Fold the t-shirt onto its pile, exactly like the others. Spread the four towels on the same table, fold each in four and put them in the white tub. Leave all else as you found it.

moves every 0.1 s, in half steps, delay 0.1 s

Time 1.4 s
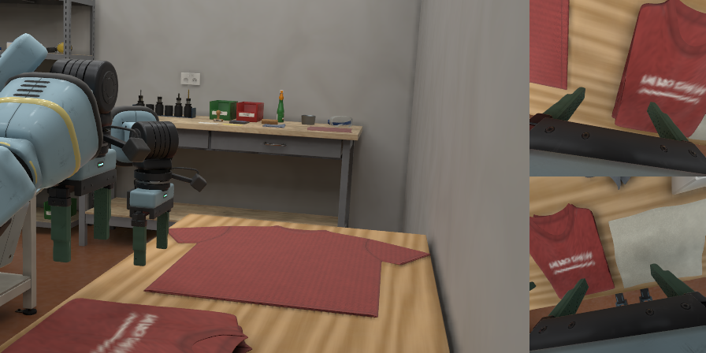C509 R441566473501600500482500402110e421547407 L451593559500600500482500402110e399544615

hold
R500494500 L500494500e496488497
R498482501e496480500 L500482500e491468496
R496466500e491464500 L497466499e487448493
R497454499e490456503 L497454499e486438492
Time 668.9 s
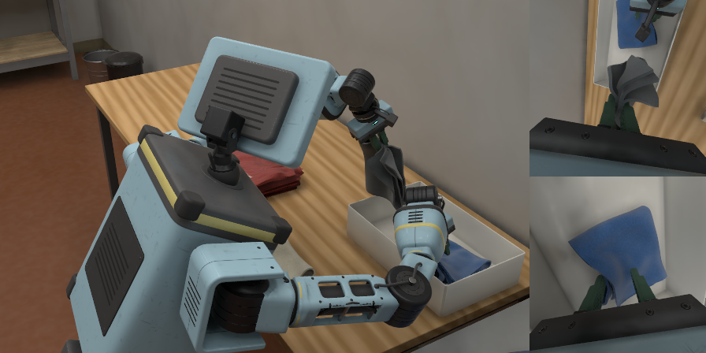C531 R610762579532593518581463545045e567723497 L577708619539590517417543464010e500691651

R494482497497502508500
R496484497497502508500
R498488498497502504500
R498490500498500502500
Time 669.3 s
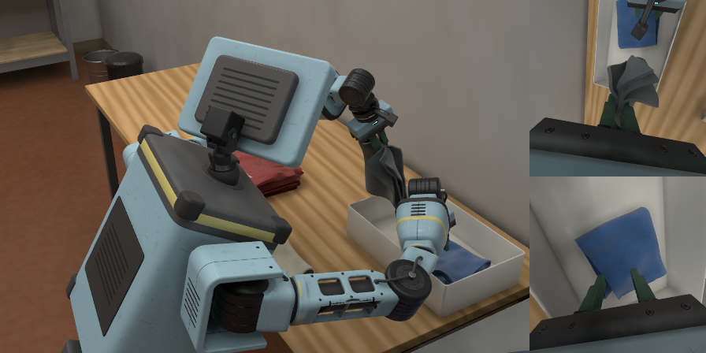C531 R608758578528595515584468545045e567720499 L577708619539590517417543464010e500691651

hold
hold
hold
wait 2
R503504505499498504487
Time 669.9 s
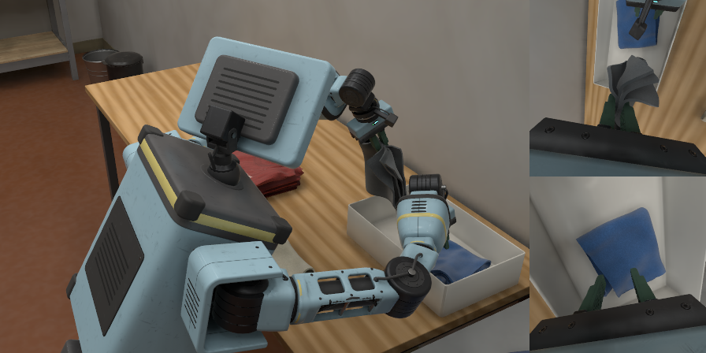C531 R608757578527595514584470545045e567719499 L577708619539590517417543464010e500691651

R507510509497496506500
R510514512495494507500
R512518514495492507500
R510520514494490509500
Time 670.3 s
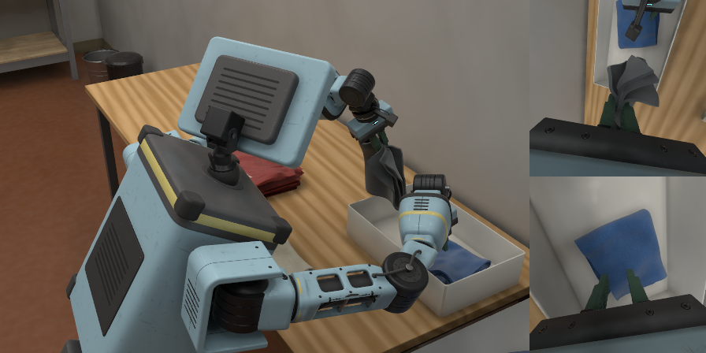C531 R610759580523597513584474548032e566718503 L577708619539590517417543464010e500691651

R506524511494488511500
R504526511494488509500
R503526509495490507500
R503524507495492505500
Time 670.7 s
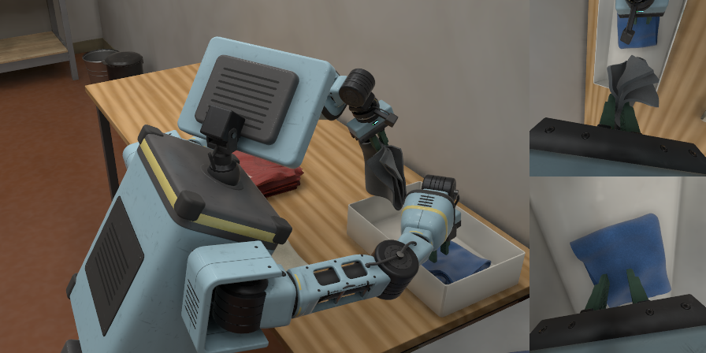C531 R611764583514598510581483556032e562717512 L577708619539590517417543464010e500691651

R501522504497494506500
R500520502497496504500
R498514500498498502500
R500508500
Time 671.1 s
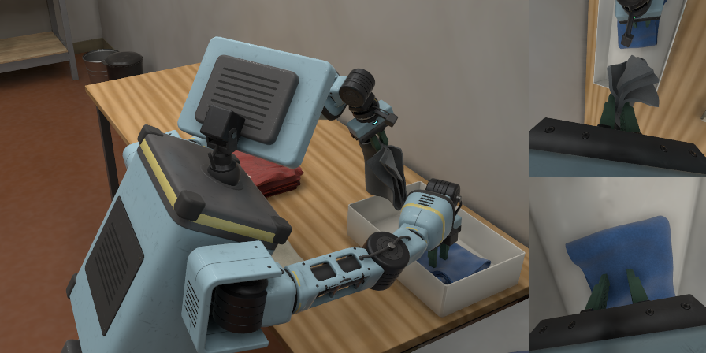C531 R612769584510599508579488560032e559717518 L577708619539590517417543464010e500691651

hold
hold
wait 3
R495502503
R491502505500502500500
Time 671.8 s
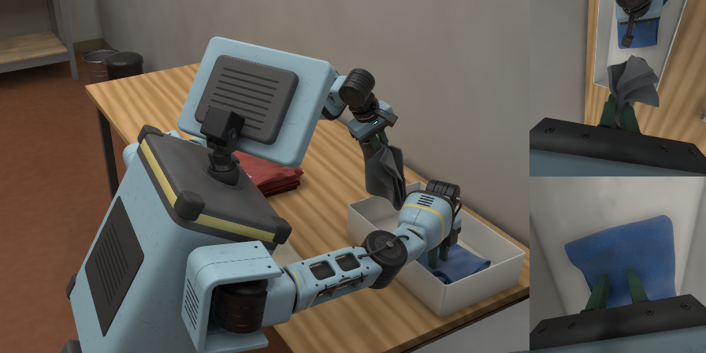C531 R612770584509599507579488561032e559717519 L577708619539590517417543464010e500691651

R485504506500504500500
R480504509500506500500
R480504511500506500500
R482504509500506500500
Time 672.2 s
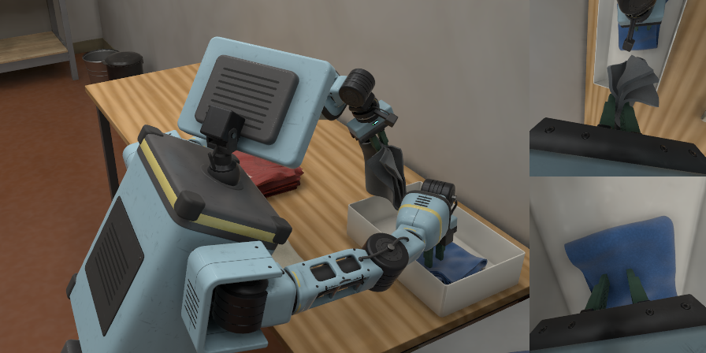C531 R609770585510599507580488559032e559718518 L577708619539590517417543464010e500691651

R485504508
R489504504
R493504503500502500500
R498504500
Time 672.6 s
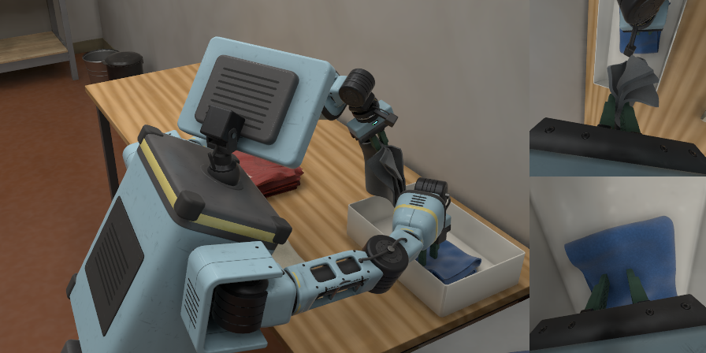C531 R606770587510599507582488557032e559719518 L577708619539590517417543464010e500691651

hold
hold
hold
R505504495502502500500
R510502489502504500500
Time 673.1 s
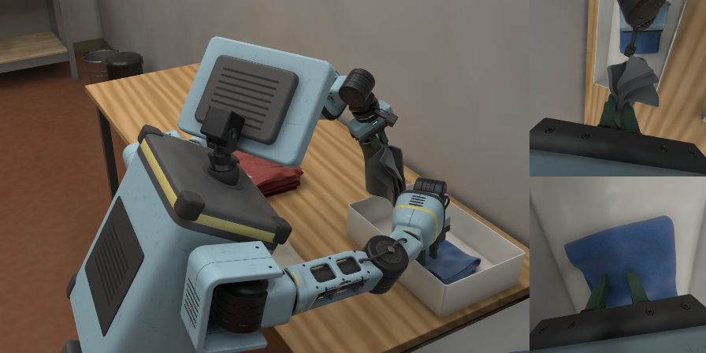C531 R605770587510599507582488556032e559719518 L577708619539590517417543464010e500691651

R517502484500506500500
R521502481500506500500
R524502478500508500500
R526502476500510500500
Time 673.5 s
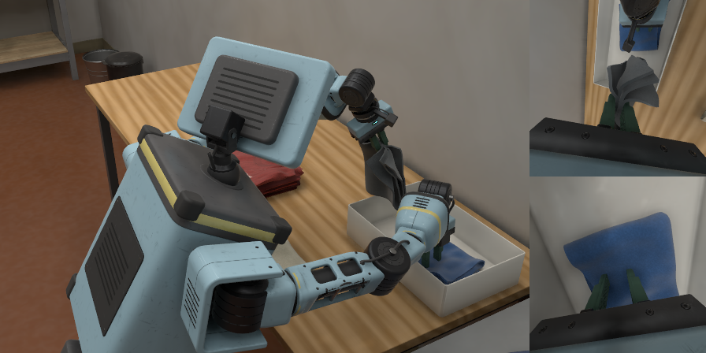C531 R608770584510599507584488553032e560719516 L577708619539590517417543464010e499691651

R526502476500508500500
R526502476500508500500
R524502476500508500500
R522502479500508498500
